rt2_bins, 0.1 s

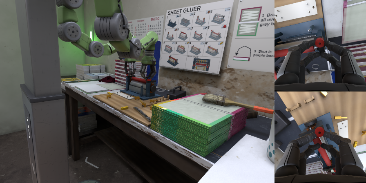R 525 41 1001, 2 6 -100, -95 33 0, 16, tips 17 -16 147, 18 15 146, -18 9 144, -18 -7 144. L 533 240 1000, 5 -1 -100, 21 98 0, 19, tips 18 16 146, 18 -19 147, -18 -8 143, -18 8 143. Base. Camera -252 -766 1185, 63 73 -25, 77 -64 5

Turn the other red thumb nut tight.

0 130 126 128 128 128 84 248 128 128 128 129 129 128 128 128 128 128 128 128 127 125 128 128 128 83 248 128 127 128 128 130 127 128 130 128 128 126 128 128 128 128
